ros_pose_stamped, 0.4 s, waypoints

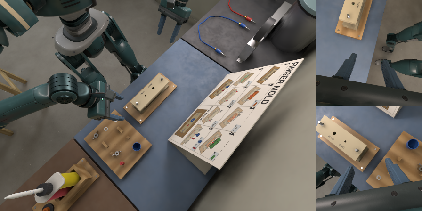R 404 -229 128, 34 30 -89, 64 -77 -1, 70. L 374 121 150, -5 -49 -87, -100 10 0, 56. Base. Camera 632 -302 672, -20 27 -94, 83 56 -2
right_pose: {position: {x: 0.4038, y: -0.2291, z: 0.1280}, orientation: {x: -0.914, y: -0.331, z: -0.219, w: 0.085}}
right_gripper: {position: 0.0698}
left_pose: {position: {x: 0.3744, y: 0.1206, z: 0.1499}, orientation: {x: 0.649, y: -0.716, z: 0.173, w: 0.190}}
left_gripper: {position: 0.0564}
base: {forward: 0.0000, left: 0.0000, turn_left: 0.000}

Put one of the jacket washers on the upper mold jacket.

right_pose: {position: {x: 0.4048, y: -0.2294, z: 0.1274}, orientation: {x: -0.914, y: -0.331, z: -0.219, w: 0.084}}
left_pose: {position: {x: 0.3754, y: 0.1204, z: 0.1495}, orientation: {x: 0.649, y: -0.716, z: 0.173, w: 0.191}}
base: {forward: -0.0306, left: 0.0079, turn_left: -0.044}
